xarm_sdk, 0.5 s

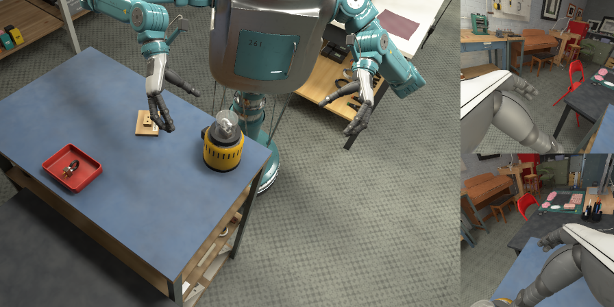R 541 -239 237, 25 68 -70, 88 -46 -13, 96, tips 15 -12 123, 21 106 124, 4 106 126. L 500 151 216, 38 -67 -64, -87 -50 0, 90, tips 15 6 124, 21 -99 126, 4 -99 126. Base. Camera 1117 -178 851, -60 7 -80, -2 99 10
right.set_servo_cartesian([540.7, -239.2, 236.6, -169.3, -45.0, 55.0])
right.set_gripper_position(850)
right.move_thumb(15.3, -12.3, 123.0)
right.move_index(21.1, 106.3, 124.0)
right.move_middle(3.8, 106.4, 125.6)
left.set_servo_cartesian([499.7, 151.5, 215.7, 179.9, -50.2, -59.9])
left.set_gripper_position(799)
left.move_thumb(14.8, 5.9, 124.4)
left.move_index(20.8, -99.4, 125.6)
left.move_middle(4.5, -99.4, 125.5)
base.move(0.0, 0.0, 0.0)

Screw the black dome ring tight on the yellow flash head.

finish()
